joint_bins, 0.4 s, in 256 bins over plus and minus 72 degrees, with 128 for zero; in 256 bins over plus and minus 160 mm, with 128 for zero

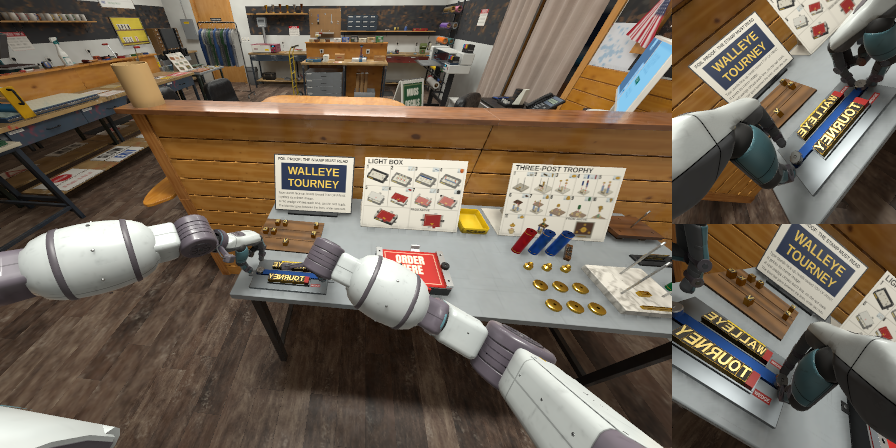R joints 52 18 -67 107 12 -88 64, 594 117 36, 0 1 -100, 99 10 0, 7, tips 15 37 152, 24 74 154, 9 55 80. L joints 62 75 -75 116 51 -41 35, 584 349 70, -1 -1 -100, -95 32 1, 20, tips 22 -30 153, 23 -87 155, 9 -54 93. Torso joints 552. Base. Head 7 42. Camera 134 10 689, 74 9 -67, 12 -99 0

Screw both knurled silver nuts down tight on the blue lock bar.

126 123 130 125 120 115 141 0 129 128 128 127 129 128 128 128 128 131 133 130 130 139 128 117 44 128 128 128 128 128 128 128 128 128 128 128 128 128 128 128
